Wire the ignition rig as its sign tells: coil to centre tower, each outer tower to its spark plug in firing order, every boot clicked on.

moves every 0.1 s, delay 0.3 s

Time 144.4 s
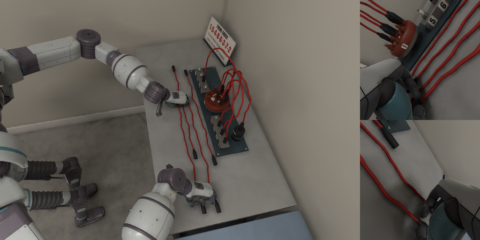C558 R521759298508591460598500519009t524537634i526580635m508555593e436684216 L491759436491592539402499479006t524460633i526423635m509446592e380690480

Rt500502500i500499501 Lt500499500i500501500
Rt500505500i500496501 Lt500496500i500504501
hold
R500504500i501495500 Lt500496500i500504500
Rt500502500i501495500 Lt500497500i501505500
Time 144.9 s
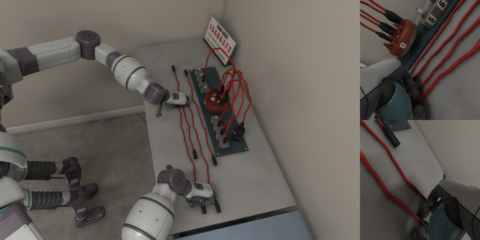C558 R521759298508591460598500519008t524538633i526579635m508555593e436684216 L492759436492592539402500479005t524460633i526423635m509446592e380691480

Rt500502500 Lt500497500i500501500
Rt500503500i500496501 Lt500497500
Rt500503500i500496501 Lt500497500
Rt500503498i500497499m500500499 L499504500t501494496i502509496m500500499
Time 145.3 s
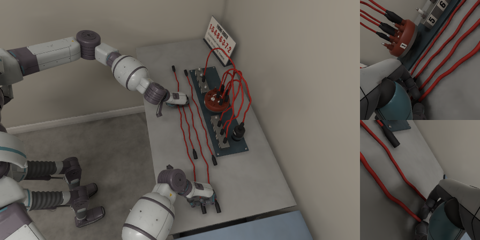C558 R521759298508591460598500519001t524543633i527574635m508555593e436684216 L492759436492592539402500479000t524455633i527425636m509446592e380690480

Rt501512493i502489494m500500496 Lt503485491i504518491m500500496
Rt503520487i504481488 Lt504478486i505525486
Rt504522486i505479487m500500496 Lm500500496
Rt504522488i504479488m500500496 Lm500500496
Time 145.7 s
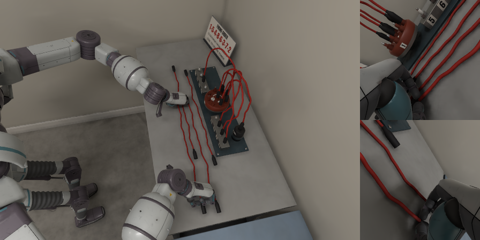C558 R521759298508591460598500519000t524544634i527573635m508555593e436684216 L492759436492592539402500479000t524454633i527425635m509446592e380690480

Rm500500496 Li504522487m500500496
Rm500500496 Lm500500496
Ri504478488m500500496 Lt505479488m500500496
hold
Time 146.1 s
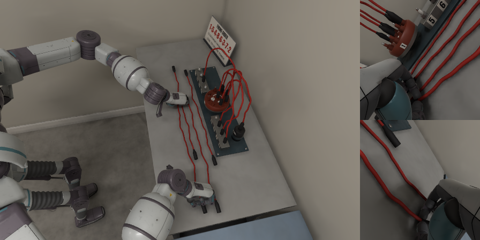C558 R521759298508591460598500519000t524546631i527571634m509555588e436684216 L492759436492592539402500479000t523452632i528428634m509446587e380690480

R499502500t504520489i504480488m500500496 L499503501t504480489i504521488m500500496
R499497500503499499500t504518491i504482490 L499499502497501499500t504483490i504519489m500499497
R500490501508498496500t503516492i503483491m500501497 L499493504494501496500t504485492i504517491
R500480504514497492500t503514493i503485493 L498483508489502493500t503486492m500499499
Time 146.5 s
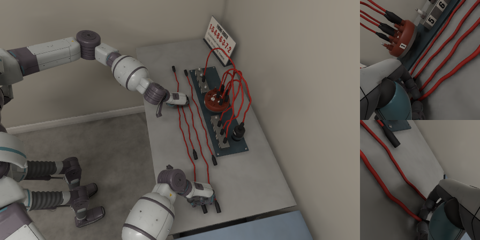C558 R521759298508591460598500519000t523547632i527571634m509555582e436684216 L492759436492592539402500479000t523452632i527428635m509446582e380690480

R499472508519497490500t502511495i501489495m500501498 L499475513486503490500t503487494i503514493
R499470514521496489500t503512495i500488494 L498474519484504489500e462495528
R499472520522495489500t503514494i501486493 L498477524484504488500e459496528
R500474526522496489500t503514493m500500501 L500478529483504488500e456498526
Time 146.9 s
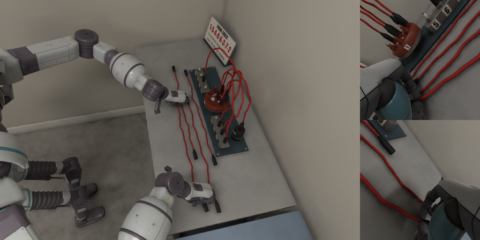C558 R522756299514594470598492521000t523546632i530571635m509556579e433680211 L492756437498595531402504481000t523452632i527428635m509445579e375691484

R499477530522497489500 L500480532483504488500e456500523
R500477535523498488500 L501479535483503487500t503488494e458499520
R499480539523499489500 L500482536483502487500
R499481544523501489500 L500481538483500487500
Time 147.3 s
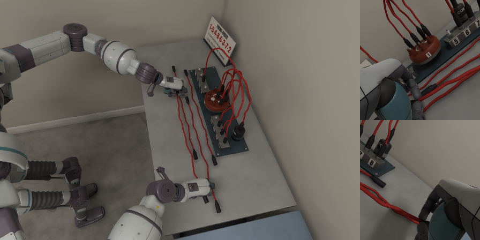C558 R522744308529596500594471521000t522546633i527571635m509556578e426673204 L492747445515598510403516484000t523452632i528428635m509444579e359690494

R499482549522504490500e512533517 L501483539483498488500
R498484553522506491500e516542525 L501485540483496489500
R499484556522508492500e519551534 L501487539483495490500t502489495i501512494
R498486557521510493500e519559543 L502487538484493491500t502488494i501513493
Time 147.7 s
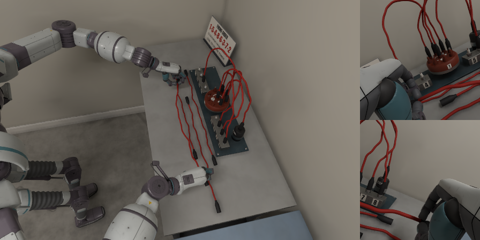C558 R522733328545583532587451507000t522546633i527571635m509556579e428680207 L493737460534593485407531480000t524452632i528428635m509444579e340690502

R498487558520512494500e518564552 L502489535484492492500t502492496i501510495
R497489559520513494500e517566562 L502490534484491493500t503491496
R497491560519514495500e515565571 L502492534484491494500t503492496
R496491561518514497500e512561579 L502493531484491495500t502495498i501507497
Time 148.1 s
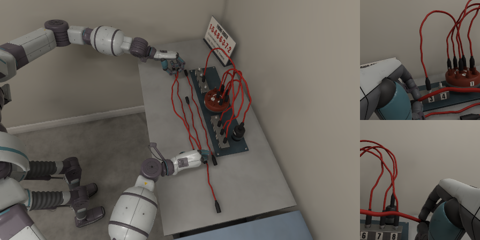C558 R521727348556568548582444484000t522546633i527571635m509556579e433696218 L494732473547583469413536467000t523452633i527428635m509444579e333691504

R497490561518515498500e509555586 L503491530485490495500
R496492560517516499500e506548590 L502494527485489496500t502494497
R496493560517516499500e502539593 L503494525485489497500t502491496i502509495
R496493560517516500500e499530595 L503495523485490497500t502490495i502511494
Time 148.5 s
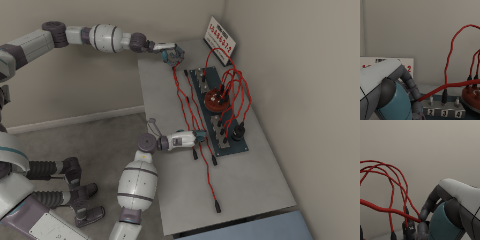C558 R520722376570549552572450452000t522546633i527571635m509556579e440726254 L495727488559568457423533446000t523453633i527428636m509444579e328694504

R496493560516516500500e496522597 L504495521484490497500t503488494i503512493
R496495560516517501500e492515599 L503497518484489497500t503487493i503514492
R498495560517518501500e489505600 L504496515484489497500
R503496559517518502500e488495598 L504497508484489497500i501513493
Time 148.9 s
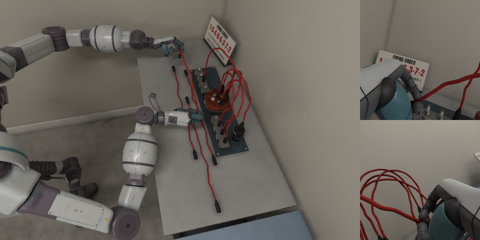C558 R520718397579538547560462429000t522546633i527571635m509556579e440737282 L496724497568557454432524431000t523453633i527428636m509444579e327699502

R509497557517518501500e488485595 L505497503484489497500
R517498552517518501500e489474590 L505499497483489496500
R524499548517517502500e498458581 L505499492484489495500
R532501539515515502500e511445565 L504500488486490496500
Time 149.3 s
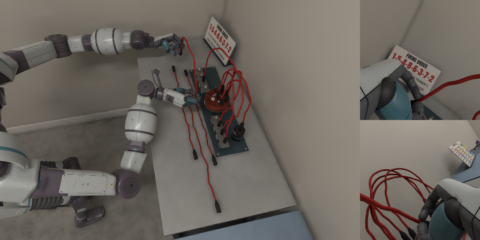C558 R520716423590529533538486409000t522546633i527571635m509556579e434738332 L498722504578541453446507416000t523453633i527428635m509444579e328712495

R539503529511512502500e517439550 L504501487489492497500
R541505516507507502500e513450535 L503500490494495498500
R538504507e502469526 Lt503488494
R530506502e494487519 Lt502492497i501509496
